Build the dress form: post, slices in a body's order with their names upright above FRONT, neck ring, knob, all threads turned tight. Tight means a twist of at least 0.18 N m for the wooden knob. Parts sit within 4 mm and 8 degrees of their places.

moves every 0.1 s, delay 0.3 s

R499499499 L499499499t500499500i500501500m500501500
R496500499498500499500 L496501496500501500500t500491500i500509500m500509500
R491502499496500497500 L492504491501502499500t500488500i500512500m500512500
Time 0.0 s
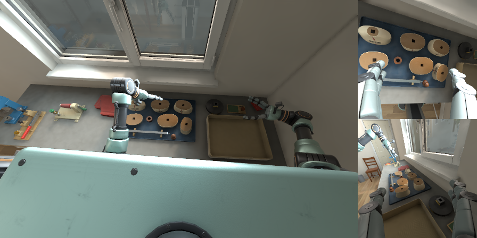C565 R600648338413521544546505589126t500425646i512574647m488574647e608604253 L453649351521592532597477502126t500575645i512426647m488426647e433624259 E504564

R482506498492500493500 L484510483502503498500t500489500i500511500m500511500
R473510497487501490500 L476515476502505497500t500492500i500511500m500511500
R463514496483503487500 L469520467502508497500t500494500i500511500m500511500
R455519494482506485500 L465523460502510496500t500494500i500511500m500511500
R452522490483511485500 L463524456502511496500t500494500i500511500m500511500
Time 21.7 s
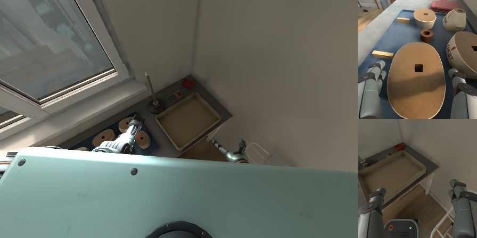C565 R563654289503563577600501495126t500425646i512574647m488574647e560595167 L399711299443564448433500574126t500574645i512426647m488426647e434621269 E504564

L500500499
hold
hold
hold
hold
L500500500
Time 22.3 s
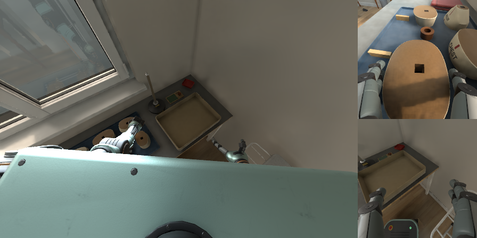C565 R563654289503563577600501495126t500425646i512574647m488574647e560595167 L399714298443564448433500574126t500574645i512426647m488426647e434620272 E504564

L500500501
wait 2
L500500499
hold
Lt500494500i500505500m500505500
hold
Lt500495500i500504500m500505500
Lt500496500i500504500m500504500
Li500504500m500504500
Lt500497500i500504500m500504500
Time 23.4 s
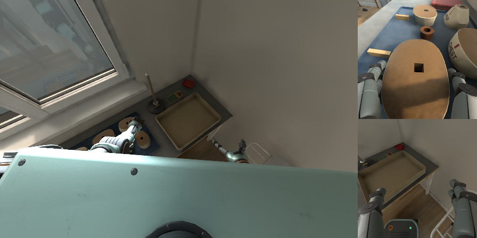C565 R563654289503563577600501495126t500425646i512574647m488574647e560595167 L398714298443564448433500574120t500569645i512431647m488431647e434619273 E504564

Lt500498500i500504500m500504500
Lt500497500i500504500m500504500
Lt500497500i500499500m500504500
Lt500497500m500504500
Lt500502500m500504500
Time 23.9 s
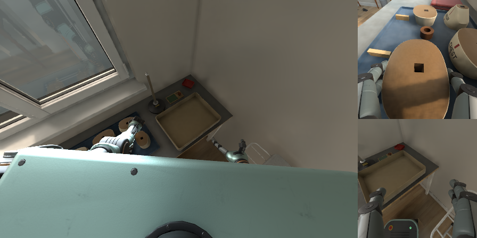C565 R563654289503563577600501495126t500425646i512574647m488574647e560595167 L398714298443564448433500574110t500564646i512437647m488438647e434619273 E504564

Lt500496502i500505501
Lt500481502i500516502m500513501
Lt500467500i500525502m500523501
L500497499t500465499i500527501m500527501
L500492500t500466498i500529501m500529500
L500484500
L500474499
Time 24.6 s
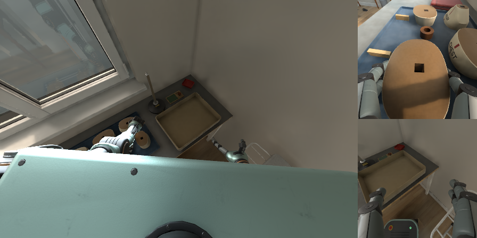C565 R563654289503563577600501495126t500425646i512574647m488574647e560595167 L398714298443564448433500574103t500560646i512438647m488441647e434619273 E504564

L500470498
L500473498
L500482499500500500500
L500492500
hold
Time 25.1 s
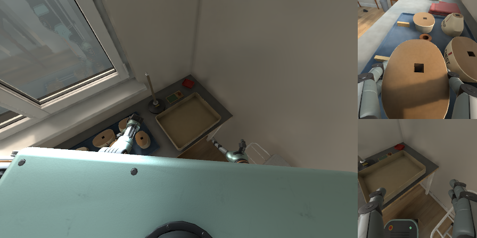C565 R563654289503563577600501495126t500425646i512574647m488574647e560595167 L399705298443564449433500574102t500559646i512438647m488441647e432623262 E504564

hold
hold
L496498500501497502500
L491496500503493504500
L484494500506488506500
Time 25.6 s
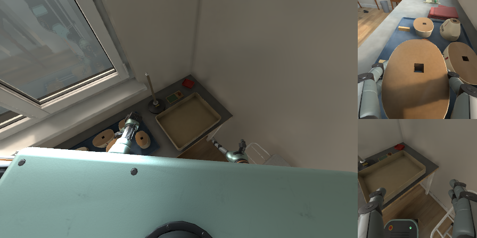C565 R563654289503563577600501495126t500425646i512574647m488574647e560595167 L399700298443564449433500574102t500559646i512438647m488441647e432624259 E504564

L479492500508483508500
L476490501510479510500
L474488504513475512500
L477488506514474511500
L480487509516473510500
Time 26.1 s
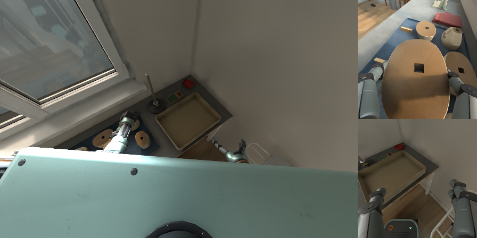C565 R563654289503563577600501495126t500425646i512574647m488574647e560595167 L393698298447564444422489562102t500559646i512438647m488441647e427623261 E504564

L484488513516474508500
L487487516516475507500
L491486519517474506500
L494485522518474505500
L496484525518474504500
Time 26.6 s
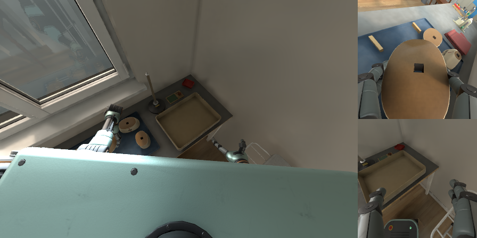C565 R563654289503563577600501495126t500425646i512574647m488574647e560595167 L382693302462571440408463514102t500559646i512438647m488441647e415618266 E504564

L498481528518474503500
L501478530517474502500
L504475533517473500500
L507472535517473498500
L508469536517473498500
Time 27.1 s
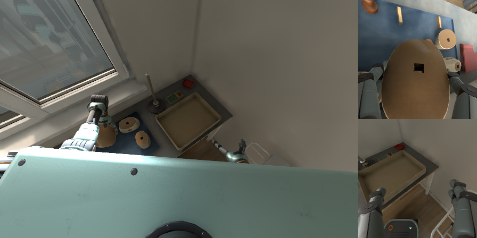C565 R563654289503563577600501495126t500425646i512574647m488574647e560595167 L379685315482586452418460458102t500559646i512438647m488441647e404613269 E504564

L510464537517473497500
L512461537516474495500
L514459535515475493500
L516455535514475492500
L517452532512476491500
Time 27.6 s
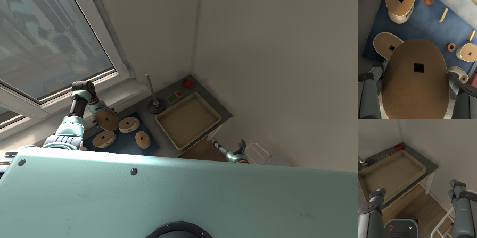C565 R563654289503563577600501495126t500425646i512574647m488574647e560595167 L383670335503597478450482415102t500559646i512438647m488441647e395606270 E504564

L518450530511477490500
L518449526510478489500
L519447524510479488500
L520447519508481488500
L521444517507481488500
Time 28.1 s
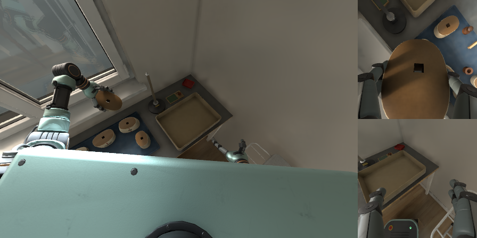C565 R563654289503563577600501495126t500425646i512574647m488574647e560595167 L391647354521598507492509401102t500559646i512438647m488441647e388600272 E504564

L520445514506482487500
L521445512506483487500
L521444508505483487500
L521442505504483486500
L521443502503484486500
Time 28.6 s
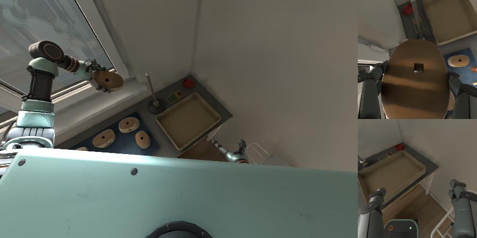C565 R563654289503563577600501495126t500425646i512574647m488574647e560595167 L402619366535589531531520407102t500559646i512438647m488441647e382592272 E504564

L521441500503484486500
L521441497503483486500
L520442494503483486500
L517448493502485487500
L514456493502488489500
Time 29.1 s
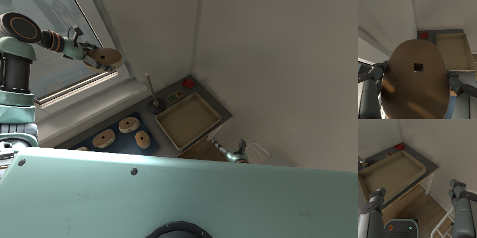C565 R563654289503563577600501495126t500425646i512574647m488574647e560595167 L413589369543576548561515422102t500559646i512438647m488441647e376583273 E504564

L511468495502491492500
L507479497501494495500t500467499m500530500
L503489498500497497500
hold
hold
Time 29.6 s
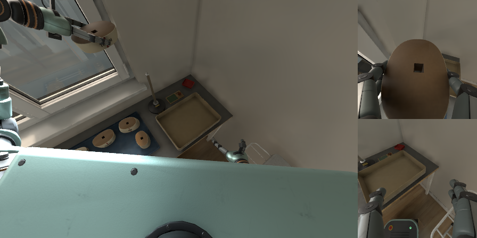C565 R563654289503563577600501495126t500425646i512574647m488574647e560595167 L421564367544565562581502441102t500559646i512438647m488441647e372575273 E504564

hold
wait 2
L502498498
L503498498
hold
hold
